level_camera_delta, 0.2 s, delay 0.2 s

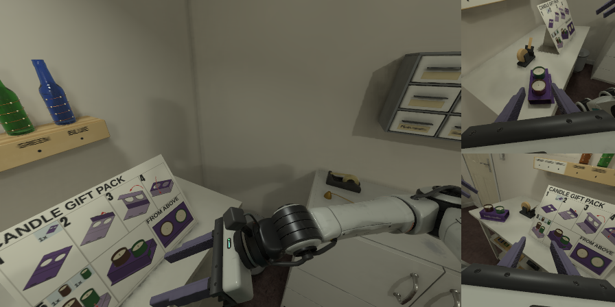R -122 362 180, -87 50 -2, -2 0 100, 65. L -466 409 -261, -9 59 81, 99 0 11, 69. Base. Camera 1360, 0 47 88, 100 0 0

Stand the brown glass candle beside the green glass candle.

done
